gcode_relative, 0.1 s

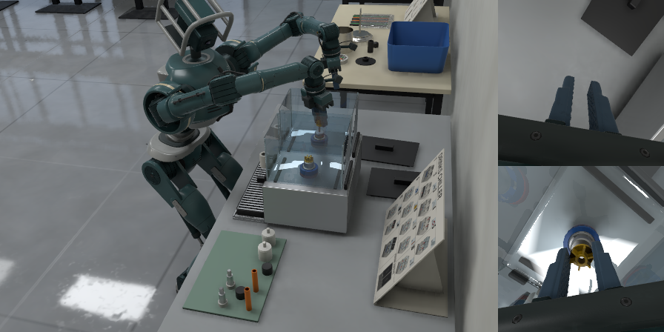R 507 29 250, 8 15 -99, 90 -43 1, 27. L 432 328 243, 13 4 -99, 49 -87 3, 18. Base. Camera 1195 -1468 1158, -46 70 -55, 85 51 -7

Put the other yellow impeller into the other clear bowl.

T1 G91 G1 X-1.2 Y-0.5 Z-1.5 A0.0 B0.0 C0.0 S0.7
